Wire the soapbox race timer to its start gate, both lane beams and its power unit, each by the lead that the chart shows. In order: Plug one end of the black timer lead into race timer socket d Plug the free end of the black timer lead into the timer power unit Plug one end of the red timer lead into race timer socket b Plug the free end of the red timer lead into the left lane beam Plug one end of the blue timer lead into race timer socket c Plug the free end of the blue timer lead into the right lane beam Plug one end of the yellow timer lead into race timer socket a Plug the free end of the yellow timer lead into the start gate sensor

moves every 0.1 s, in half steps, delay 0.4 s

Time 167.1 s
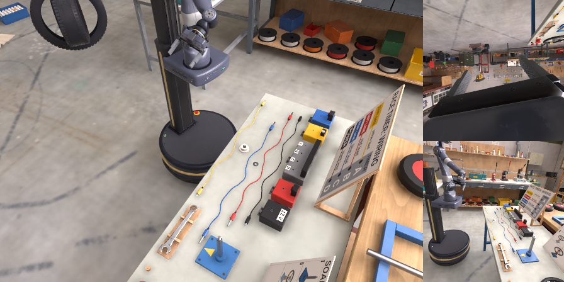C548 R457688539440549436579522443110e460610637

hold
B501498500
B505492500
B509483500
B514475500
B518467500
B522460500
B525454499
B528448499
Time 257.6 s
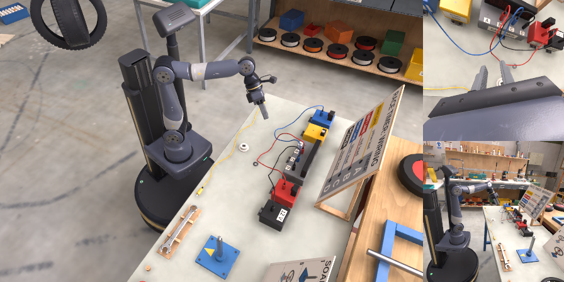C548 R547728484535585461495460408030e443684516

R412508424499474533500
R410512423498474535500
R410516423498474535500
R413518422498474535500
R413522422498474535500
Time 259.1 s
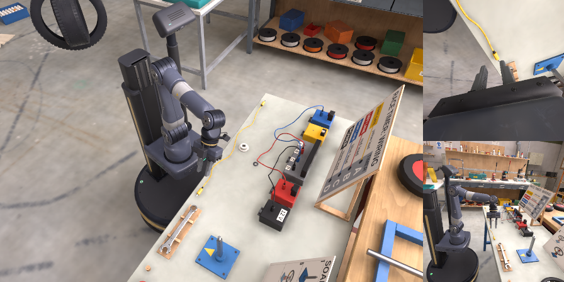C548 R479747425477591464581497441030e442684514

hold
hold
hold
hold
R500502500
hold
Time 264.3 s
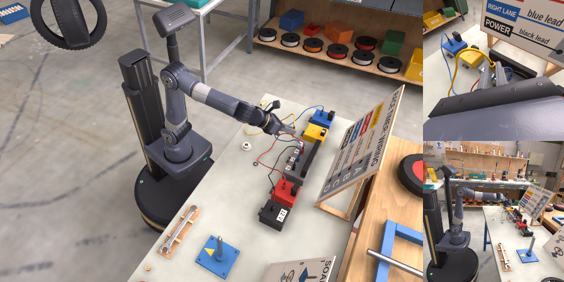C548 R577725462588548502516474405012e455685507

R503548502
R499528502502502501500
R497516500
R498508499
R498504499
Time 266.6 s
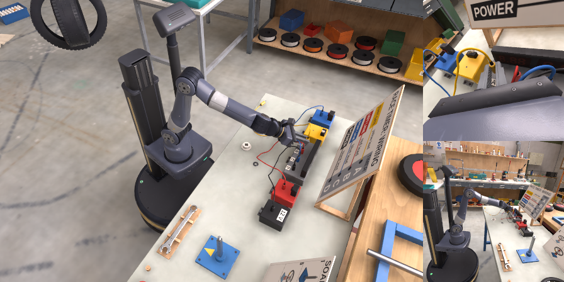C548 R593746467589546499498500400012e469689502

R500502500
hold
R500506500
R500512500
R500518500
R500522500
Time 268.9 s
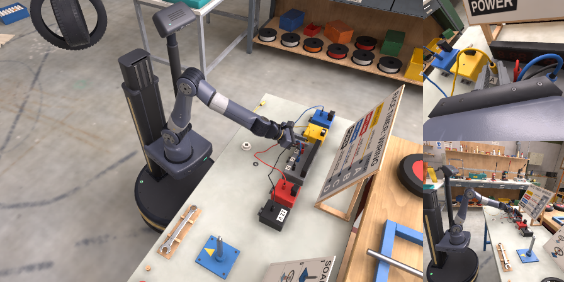C548 R593750467589546499498501400026e470690501

R453466504508506506500
R444458507514512508500
R447460509520520509500
R454464514524524512500
R459466517525526513500
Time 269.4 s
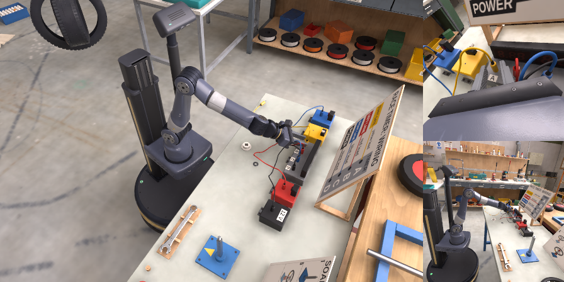C548 R590747467589545498498500400030e467688503

R457466523527526514500
R458468532530528516500
R460472543533530516500
R463474552535534517500
R466476559536536518500
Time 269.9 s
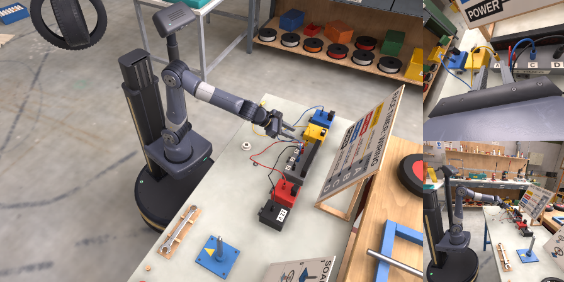C548 R577737470583555492479518404030e453685510

R470484567538536519500
R474488572538536519500
R479492576538536519500
R482496578538536519500
R485502580538536519500
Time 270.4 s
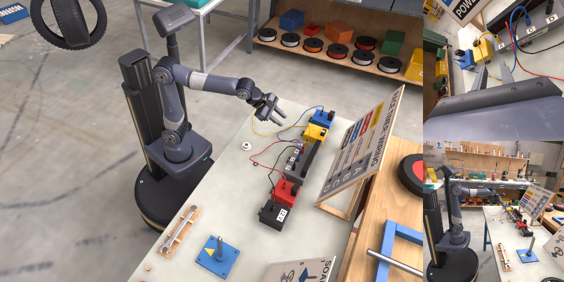C548 R566730483570570488448539424030e444684515

R487504578539536518500
R488508577539536518500
R489512578539536520500
R489516578539536520500
R489520575539536518500
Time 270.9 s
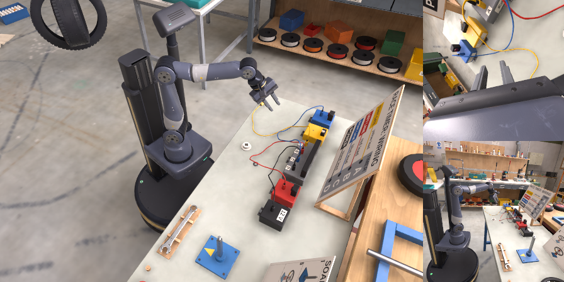C548 R561728504553585494420547462030e445684515

R490526574539536518500
R492532570538536519500
R493540566538536519500
R493546559539536518500
R493552549537534516500
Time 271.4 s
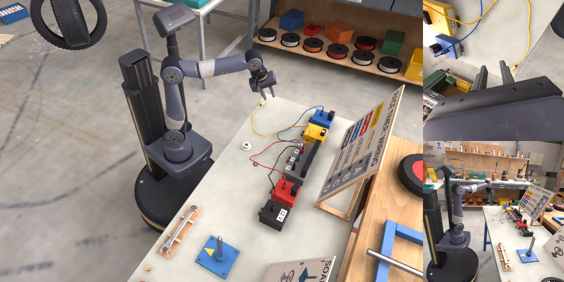C548 R557732525537592510407536508030e451684516

R494556540533530516500
R496548524522520510500
R496536512509510504500
R497520505504502501500
R499508502
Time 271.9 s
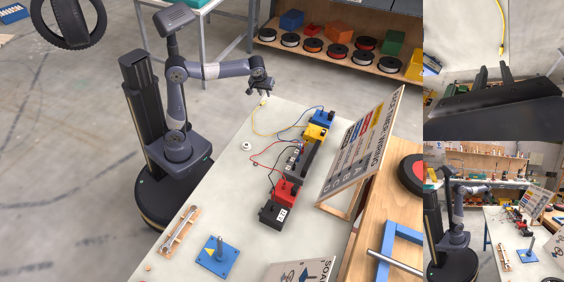C548 R556743542528591531413510547030e455685517

R500500497500500500500
R498498499
hold
hold
hold
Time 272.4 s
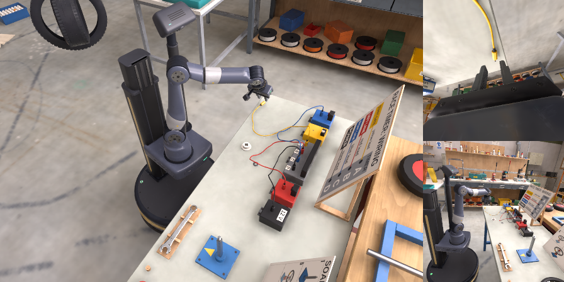C548 R555752546526588539417500556030e457685517

hold
hold
hold
R497498498
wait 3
R499508504500506500491
R500520510500512500500
R500536514500520500500
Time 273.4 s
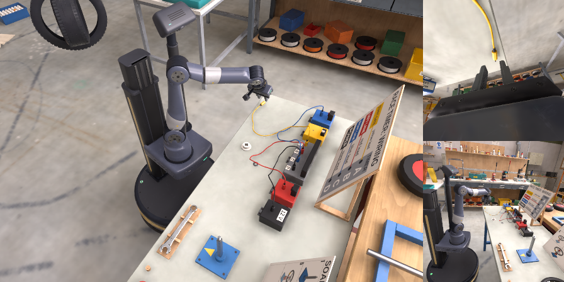C548 R555752546526589538417500556030e456685517

R501546516501524498500
R500540510501516498500
R499530502500506500500
R500520500
R499512502
R497506500
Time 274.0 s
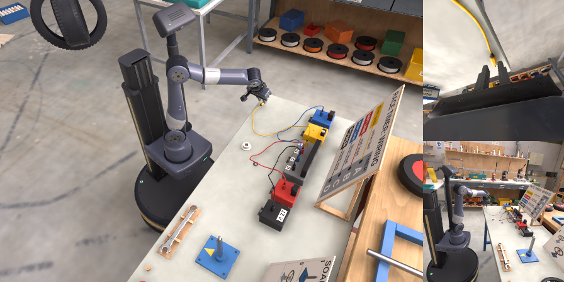C548 R555759549531589535426500567021e456685518

hold
hold
R498506499500500500479
hold
hold
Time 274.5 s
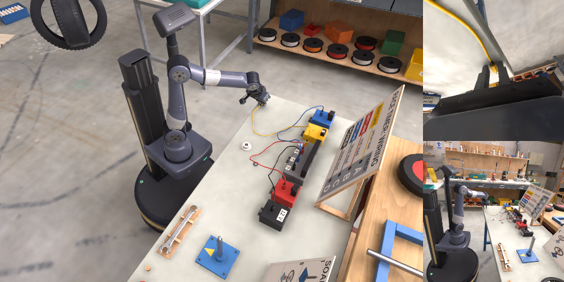C548 R556764549532588534428500569021e457685518

hold
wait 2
R501490496494500501500
R502472494490502500500
R506446492477502498500
R512428486461502497500
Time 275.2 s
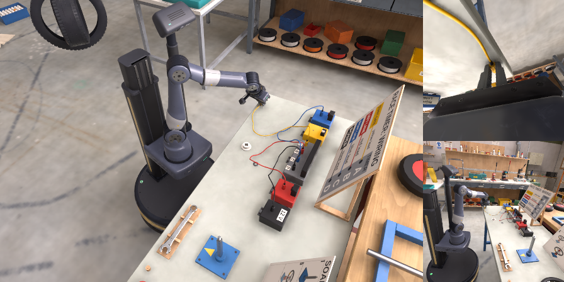C548 R555764550532588534428500569012e457685518

R520420478451502497500
R526422470447502499500
R535428461447500499500
R539434454446496501500
R544444448446494504500
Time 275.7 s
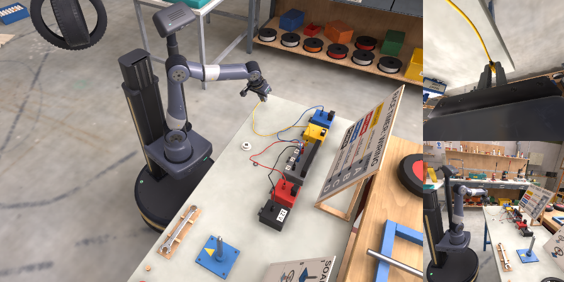C548 R557754548534592518428513569012e456685519

R545452443448490505500
R546460437448486505500
R544466433448484508500
R544474431449482511500
R543480428450480512500
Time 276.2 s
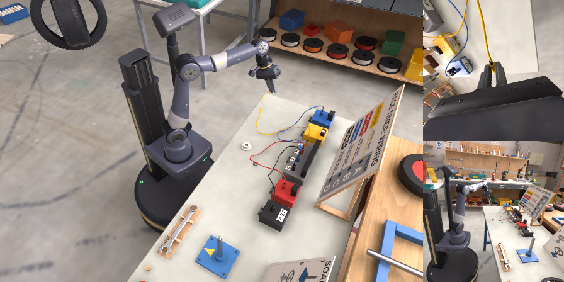C548 R567735537534590472427544552012e467688525

R544484426454476514500
R546490427456474518500
R550492425457472519500
R553494427459470520500
R554496430462468522500
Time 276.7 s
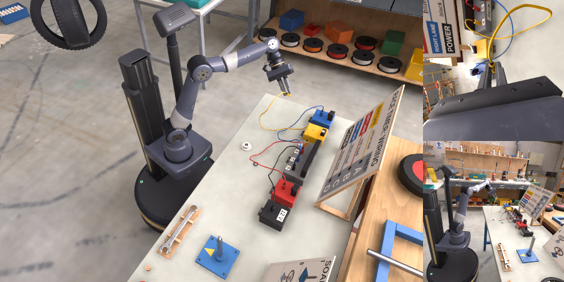C548 R580727519535571439417554516012e479693528

R554502433466466525500
R556516437469464527500
R552532446472464529500
R536554466478468528500
R519570487484472526500
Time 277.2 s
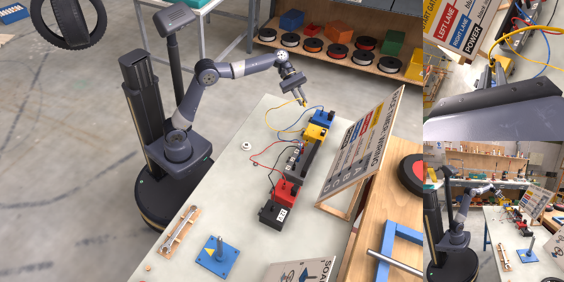C548 R594725500542551425410536474012e486696525

R507560497491482516500
R500542500
R497526500
R497512500
R497506500
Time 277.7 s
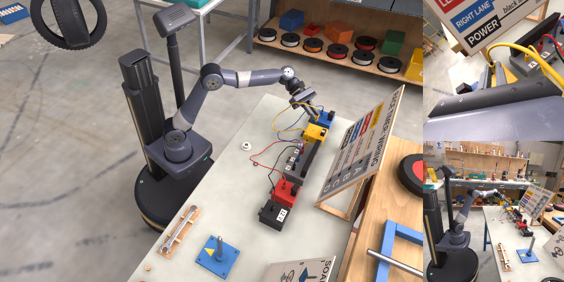C548 R606736489553546428418503442012e491699521

R497504500
hold
hold
hold
hold
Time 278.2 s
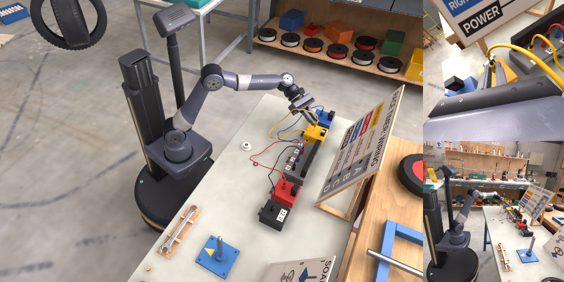C548 R606743489554546429420501440012e492699521

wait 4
R498510499
R498520499
R498522499
R498516499
R497510500
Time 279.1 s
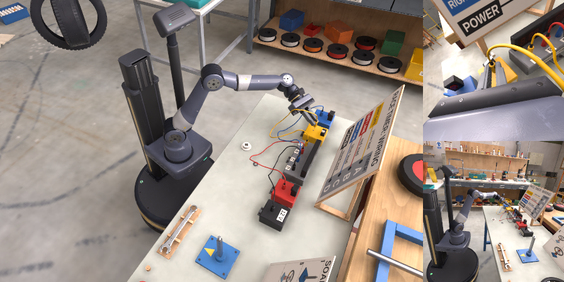C548 R606744489554546429420501440012e492699521

hold
hold
hold
R500510497
R500516497
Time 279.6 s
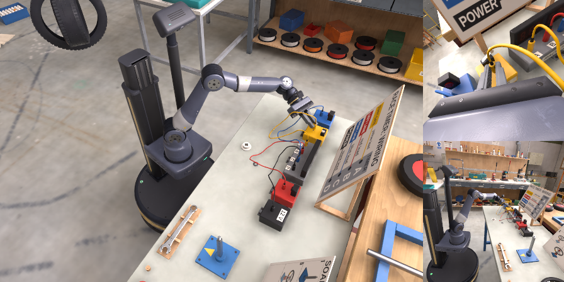C548 R606748489554546429420501440012e492700521

R501520498
R501524498
hold
hold
R500510497
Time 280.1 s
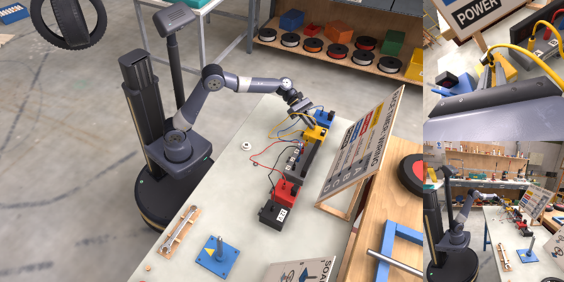C548 R606749489554545429420501440012e493700521

R500504497
R500500497
R500496497
R500494497
R500494497500498500500
hold
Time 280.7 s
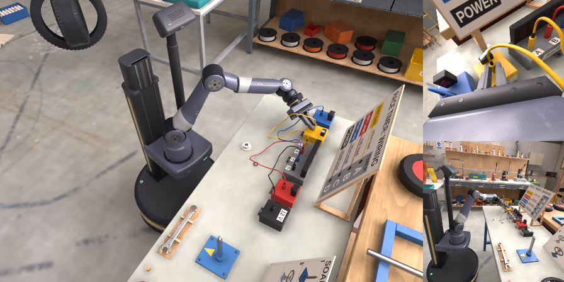C548 R606750489554546429420500440012e493700521

hold
R500494497498500499515
hold
hold
hold
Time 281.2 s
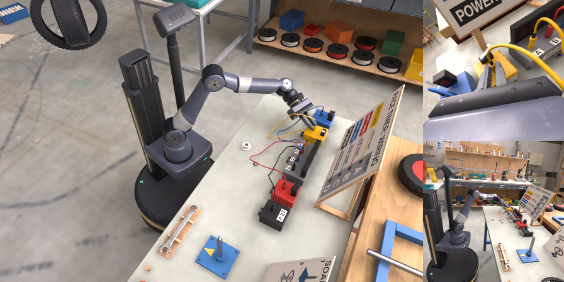C548 R606750489554547430421500439012e493700521

R496498502
R490490510
R482478519
R469464530505500503500
R459454537510502507500
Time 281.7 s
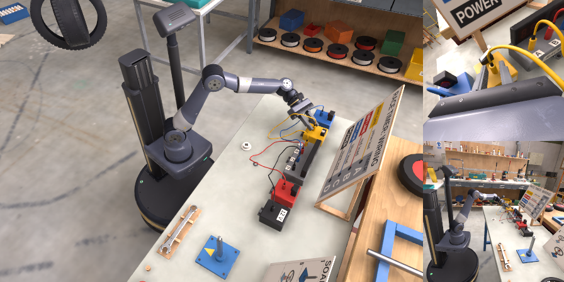C548 R606750489554546430420500439027e493700521

R456450538518502513500
R457454533526500518500
R457456531529500521500
R458458529528500522533
R456458525528500522500
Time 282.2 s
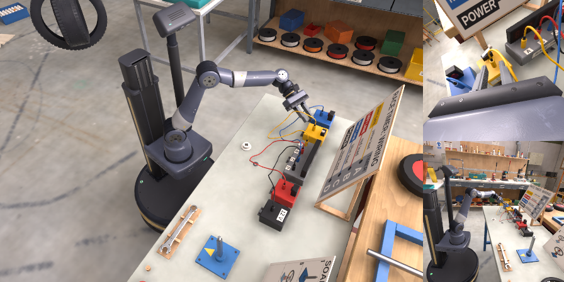C548 R599742496552552432420500440027e487696522

R453458521529500521500
R454460517528500519500
R456464513523500519500
R463474508517500514500
R471480504511500508500
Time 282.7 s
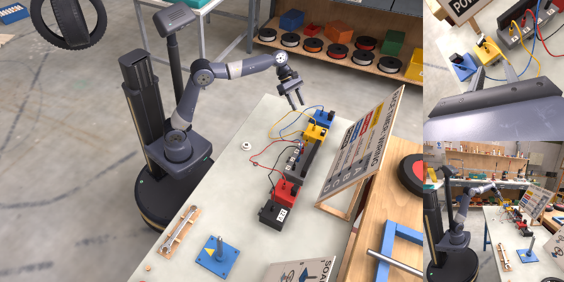C548 R587730504539576449420500440047e481693522

R484490501
R494496498502502501500
hold
hold
hold
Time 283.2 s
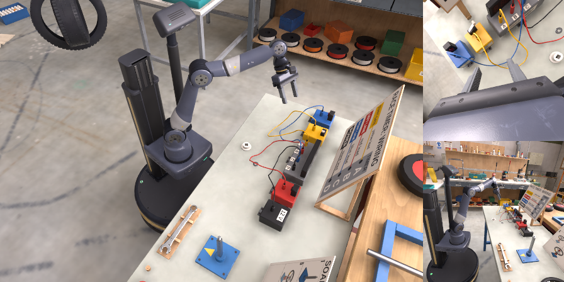C548 R578722507529588463421500439060e479692520

hold
hold
hold
hold
hold
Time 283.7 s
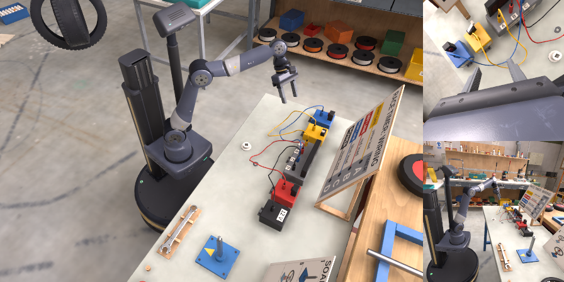C548 R578722507528588463420500440060e479692520

hold
hold
hold
hold
hold
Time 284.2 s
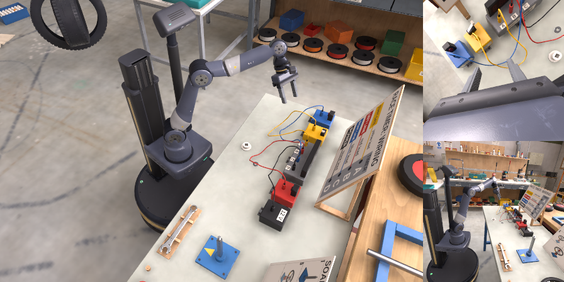C548 R578722507528588463420500440060e479692520

done
